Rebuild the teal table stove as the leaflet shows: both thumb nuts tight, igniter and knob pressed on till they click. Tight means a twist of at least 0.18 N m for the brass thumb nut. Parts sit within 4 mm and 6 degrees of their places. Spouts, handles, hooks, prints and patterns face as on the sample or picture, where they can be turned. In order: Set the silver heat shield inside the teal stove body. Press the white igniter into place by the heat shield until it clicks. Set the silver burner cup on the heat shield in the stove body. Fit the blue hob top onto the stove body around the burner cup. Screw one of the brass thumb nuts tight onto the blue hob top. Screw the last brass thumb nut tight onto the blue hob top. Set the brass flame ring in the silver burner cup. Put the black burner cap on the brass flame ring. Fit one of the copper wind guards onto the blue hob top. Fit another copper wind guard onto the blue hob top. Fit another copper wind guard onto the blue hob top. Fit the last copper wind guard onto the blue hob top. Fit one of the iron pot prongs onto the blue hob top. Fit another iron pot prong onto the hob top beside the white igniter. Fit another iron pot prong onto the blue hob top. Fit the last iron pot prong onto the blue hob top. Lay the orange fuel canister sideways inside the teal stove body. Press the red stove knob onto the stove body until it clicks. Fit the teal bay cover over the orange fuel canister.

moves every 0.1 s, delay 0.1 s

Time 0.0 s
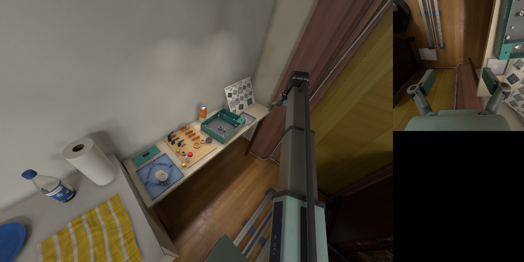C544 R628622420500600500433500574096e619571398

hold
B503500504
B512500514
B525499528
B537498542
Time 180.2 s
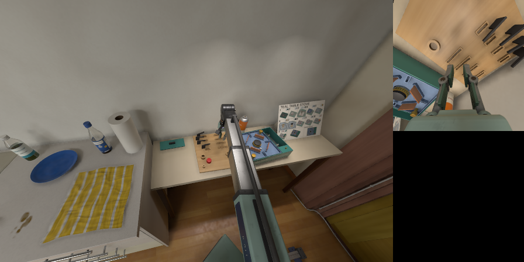C544 R539665411501600499425501566021e540610387

R437509492501542501500
R440510492501540501500
R453512494501530501500
R467512495500520501500
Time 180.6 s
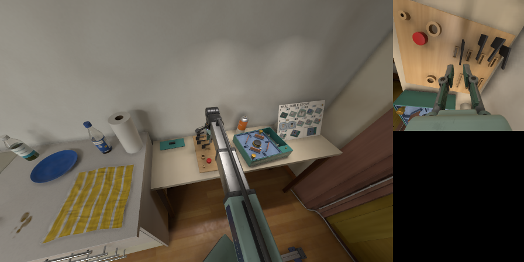C544 R518668408500600500464500593021e522613383

R483508497
hold
R498500500500501500500
hold
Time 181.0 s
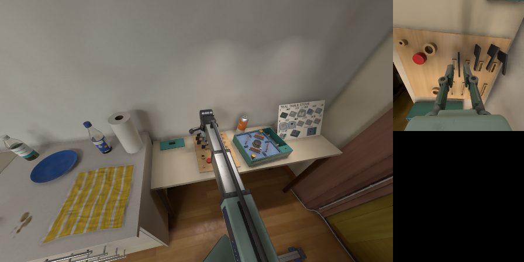C543 R514670407500600500472500596021e518615383

hold
R500500500
hold
hold
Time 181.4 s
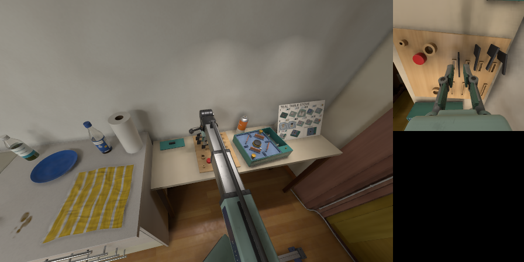C544 R514670407500600500472500596021e518615383

hold
R500512500
R500523501
R500531501
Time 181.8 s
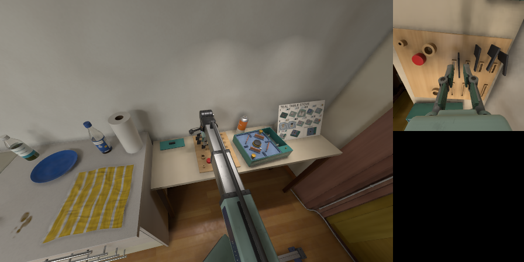C543 R514674407500600500472500596021e518618383

R500529501
R500519500
hold
hold
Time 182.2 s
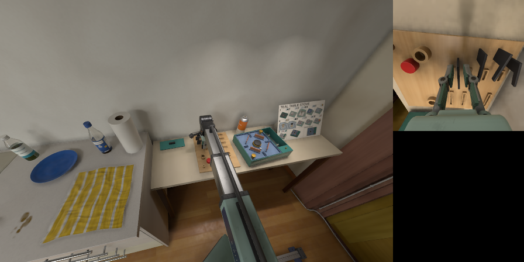C544 R514682408500600500472500596021e518624383

hold
R500500500500500500479
hold
hold
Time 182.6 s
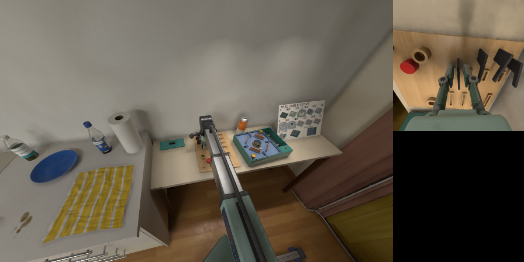C543 R514682408500600500472500596009e518624383

hold
hold
hold
hold
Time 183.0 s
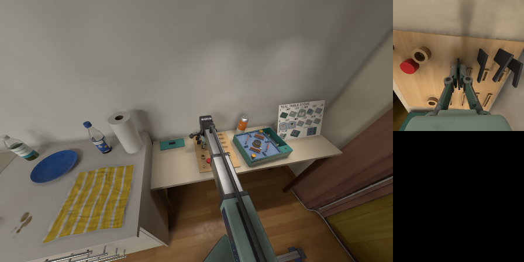C543 R514682408500600500472500596003e518624383

hold
hold
hold
R501490500
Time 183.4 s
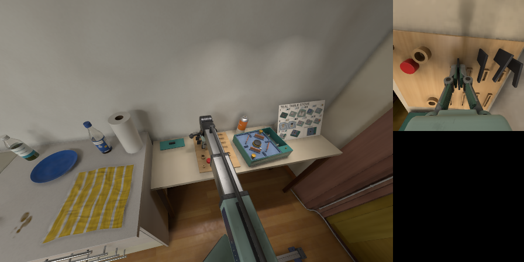C543 R514682408500600500472500596003e518624383

R504480499
R515473498
R528472497
R542474497
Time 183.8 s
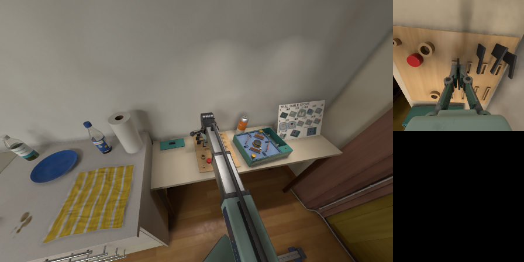C544 R518674407500600500472500596003e522617382

R551477496500501500500
R557482495
R559485494
R560488494
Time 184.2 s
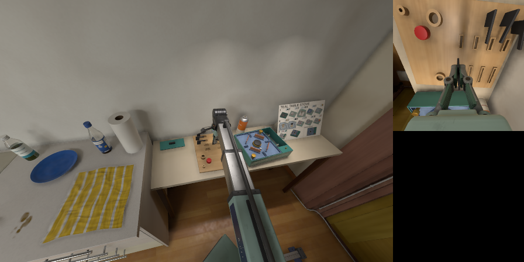C543 R538666405499600500472500596003e539611381

R560489494
R561490494
R560491494
R560492494
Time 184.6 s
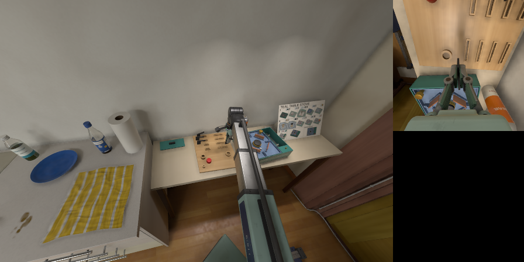C543 R559663403499600500473500596003e558608379

R560494494500501500500
R559498494
R554502494
R540508496
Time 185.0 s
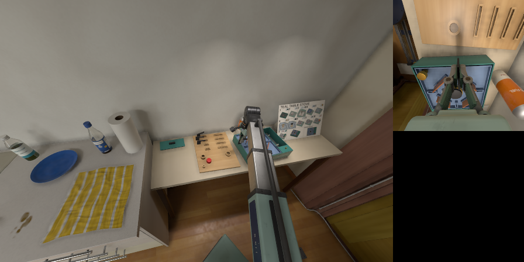C544 R580662401499600500473500596003e576607377

R526512497500500499500
R512510499
hold
R501501500
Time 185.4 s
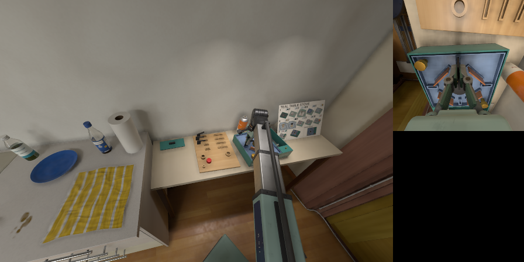C544 R587665400500600500473500596003e582610376

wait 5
R499501500499500499500
R499503500
R499505500
R500506500
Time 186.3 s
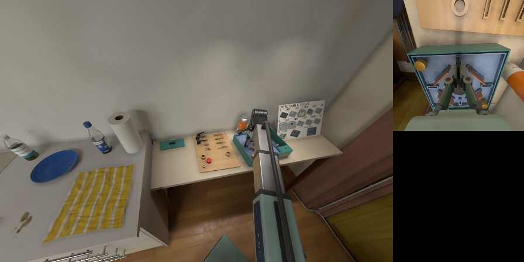C544 R587666401501600499473501596003e581611377

R500506499
R500507500
R500507500
R500506500
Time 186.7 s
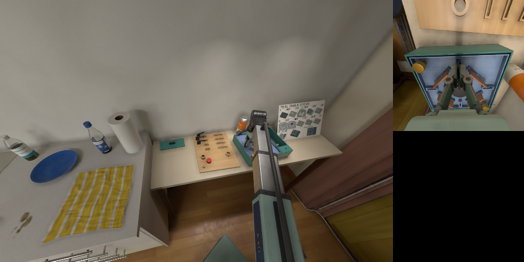C543 R587668400501600499473501596003e581613377

hold
hold
hold
R500501500500500500510
hold
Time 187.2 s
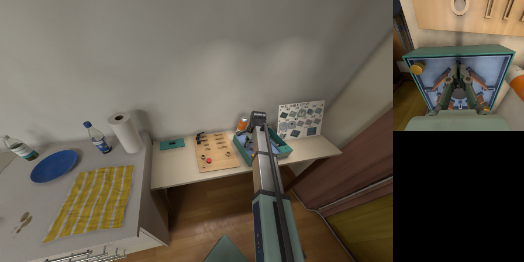C543 R587669401500600499473501596003e581613377

hold
hold
hold
hold
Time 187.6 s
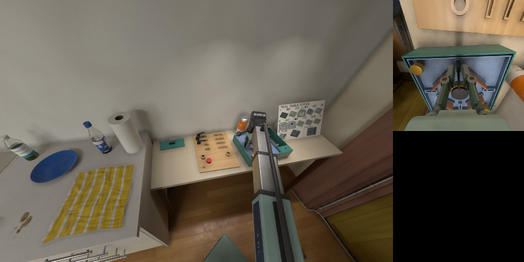C543 R587669400500600499473501596016e581614376

hold
R500489500
R499479500
R493472501
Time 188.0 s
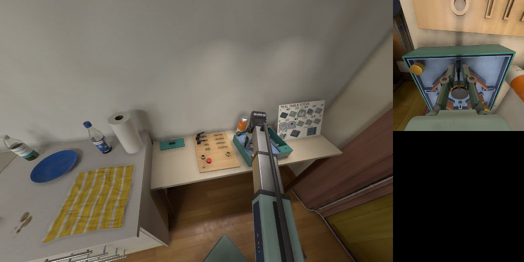C544 R587667400500600499473501596016e581611376

R484474503500501500505
R469480506
R455488510500502500500
R445496512
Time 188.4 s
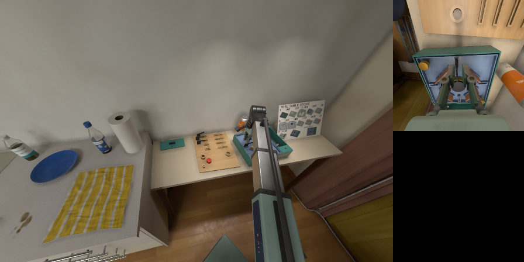C543 R580659402500600500474501597021e573604378

R440501513
R438505513500502500500
R438507513
R439509513500502500500
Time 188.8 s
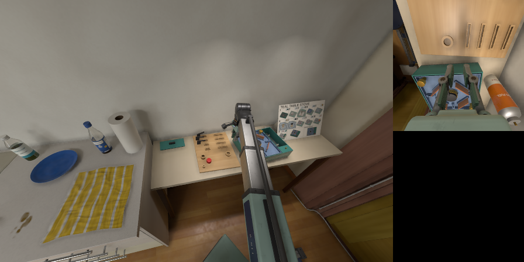C543 R558659406501600499476501597021e554605383

R439510513500502500500
R440510513
R440510512500502501500
R440511512501502501500
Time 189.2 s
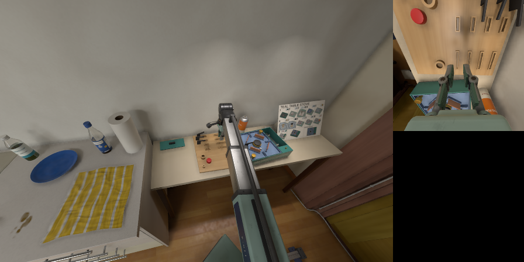C544 R537662411501600499478501598021e535608387

R440511512501502502500
R442512512501502501500
R446513511500502501500
R458513509
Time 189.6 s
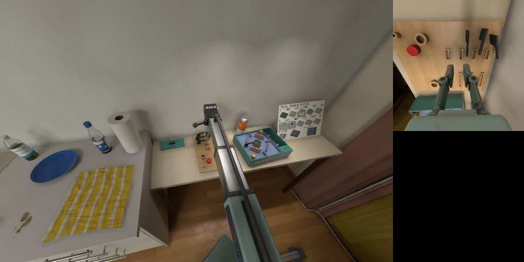C543 R515667415500600500481500598021e517612391

R471512506
R485508503
hold
hold
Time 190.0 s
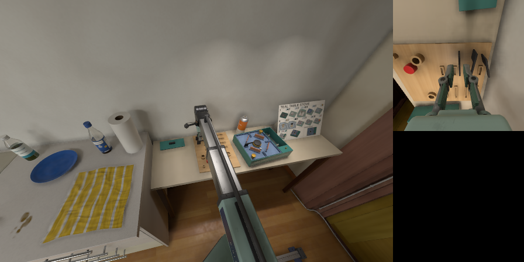C544 R506670417500600500482500598021e510615393

hold
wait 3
R500511500
R500523501
R500531501
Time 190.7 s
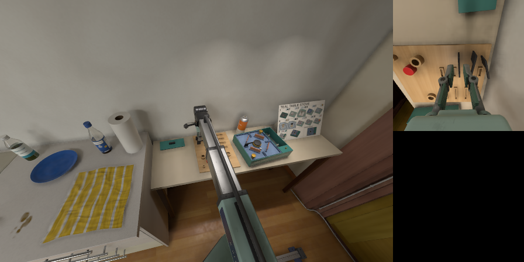C543 R505672417500600500482500598021e510618393

R500529501
R500519500
hold
hold
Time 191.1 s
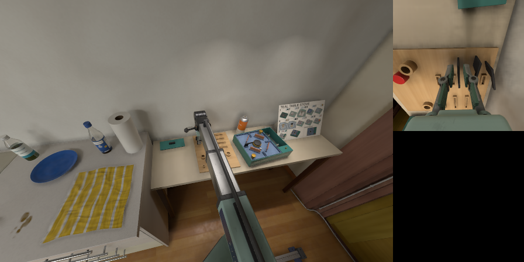C544 R505682418500600500482500598021e510625393

hold
R500500500500500500479
hold
hold
hold
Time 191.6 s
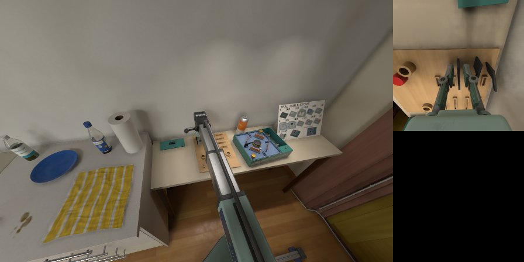C543 R505682418500600500482500598009e510625393

hold
hold
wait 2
R503489499500497500500
R510478497500493500500
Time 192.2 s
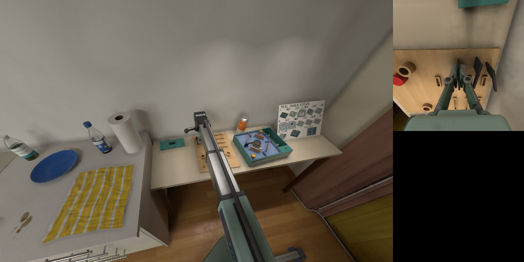C544 R505682418500600500482500598003e511624393

R525470492500486500500
R541469487500480500500
R553472484500477500500
R558475483500475500500
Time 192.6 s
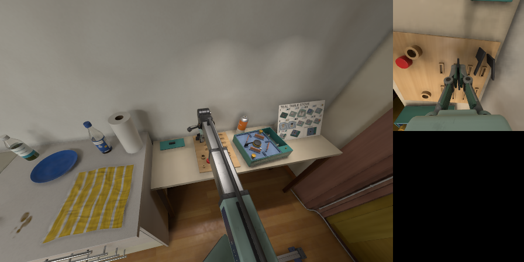C544 R515671415500600500464500593003e522615389

R560479483500475500500
R561481482500475500500
R562483482500475499500
R562484482500475499500
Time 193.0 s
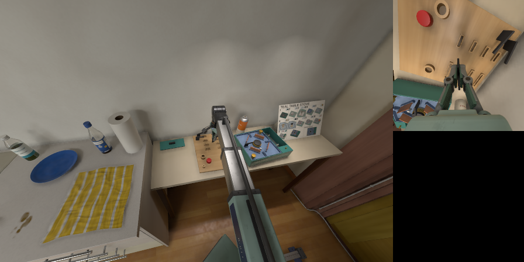C544 R537664408499600500437499578003e541608383

R561484482500474499500
R561485481500474500500
R561485481500474500500
R562485481500474500500
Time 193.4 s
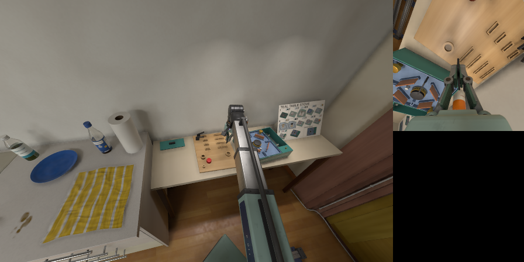C544 R559658402499600500416499554003e560604376

R562485482500474499500
R562487482499475499500
R563489482499475499500
R563492481499474499500
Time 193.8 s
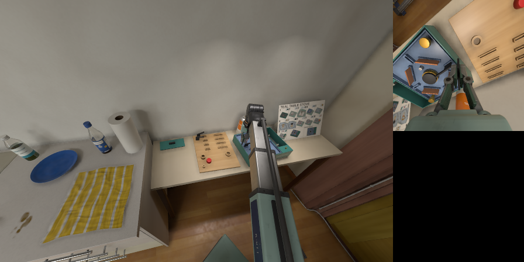C543 R581653395499600500403499525003e579600371

R563498481500474499500
R561506481500474499500
R553518484500476500500
R543528487499478500500
